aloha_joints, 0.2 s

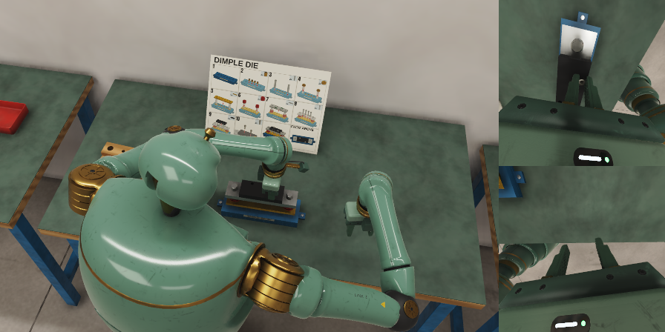R joints 41 57 -30 115 126 -143 -115, 405 -343 171, 0 0 -100, 51 -86 0, 49. L joints 72 1 -77 84 109 -124 -131, 423 -58 136, 0 0 -100, -96 -28 0, 12. Torso joints 391. Base. Camera -340 -391 1352, 54 29 -79, 48 -88 0
[1.257, 0.012, -1.335, 1.470, 1.904, -2.171, -2.292, 0.11, 0.711, 0.995, -0.515, 2.008, 2.198, -2.492, -2.003, 0.45, 0.391, 0.000, 0.000, 0.000]

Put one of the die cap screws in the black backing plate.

[1.210, 0.007, -1.283, 1.475, 1.889, -2.238, -2.562, 0.00, 0.716, 0.996, -0.519, 2.009, 2.201, -2.494, -1.999, 0.45, 0.390, 0.000, 0.000, 0.000]
